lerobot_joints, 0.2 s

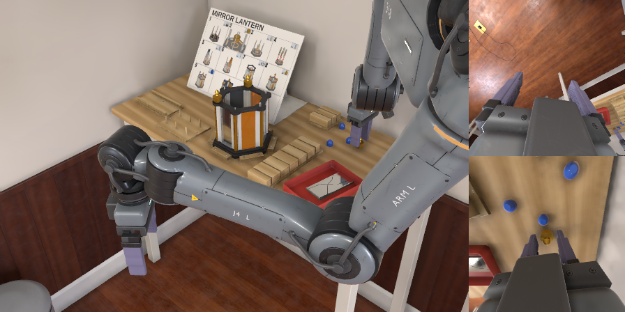R joints 1 2 99 70 4 -72 -61, -14 -614 30, 0 0 -100, -67 -74 0, 40. L joints 16 -6 -21 85 1 -103 21, 496 63 247, 0 0 -100, 0 -100 0, 94. Torso joints 656. Base. Camera 282 712 917, 6 -81 -58, -100 -5 -3
{"right_j1.pos": 1.0, "right_j2.pos": 1.6, "right_j3.pos": 99.2, "right_j4.pos": 70.3, "right_j5.pos": 3.8, "right_j6.pos": -72.0, "right_j7.pos": -60.8, "right_grip.pos": 42, "left_j1.pos": 16.4, "left_j2.pos": -6.4, "left_j3.pos": -21.2, "left_j4.pos": 85.2, "left_j5.pos": 0.8, "left_j6.pos": -102.8, "left_j7.pos": 21.3, "left_grip.pos": 100, "t1.pos": 656.4, "forward.pos": 0.0, "left.pos": 0.0, "turn_left.pos": 0.0}

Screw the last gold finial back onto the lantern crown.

{"right_j1.pos": 0.7, "right_j2.pos": 2.5, "right_j3.pos": 98.7, "right_j4.pos": 66.8, "right_j5.pos": 3.9, "right_j6.pos": -69.1, "right_j7.pos": -60.4, "right_grip.pos": 0, "left_j1.pos": 16.4, "left_j2.pos": -6.4, "left_j3.pos": -21.2, "left_j4.pos": 85.2, "left_j5.pos": 0.8, "left_j6.pos": -102.8, "left_j7.pos": 21.3, "left_grip.pos": 100, "t1.pos": 656.5, "forward.pos": -0.1, "left.pos": 0.0, "turn_left.pos": 0.0}
